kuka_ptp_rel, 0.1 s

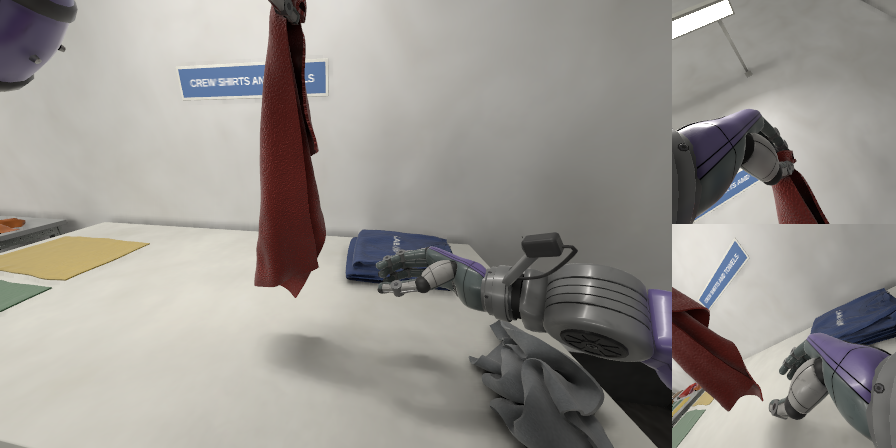R joints 122 61 -86 123 58 -20 111, 534 -20 995, 0 95 -32, 100 0 0, 40, tips 15 19 124, 21 75 126, 4 74 125, -12 75 122. L joints 153 44 -59 101 51 -65 48, 574 125 1362, 84 -23 -50, -48 13 -87, 4, tips 17 -40 123, 21 -59 125, 4 -59 125, -12 -54 122. Torso joints 276. Base. Head 9 20. Camera 216 14 1199, 93 14 -34, 15 -99 0

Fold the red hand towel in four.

R: PTP_REL {A1 -3.51, A2 -1.68, A3 2.16, A4 -0.66, A5 -4.13, A6 0.05, A7 2.57}
R: GRIP(40.1)
L: PTP_REL {A1 0.03, A2 0.02, A3 0.02, A4 0.05, A5 0.01, A6 -0.04, A7 0.02}
L: GRIP(0.0)
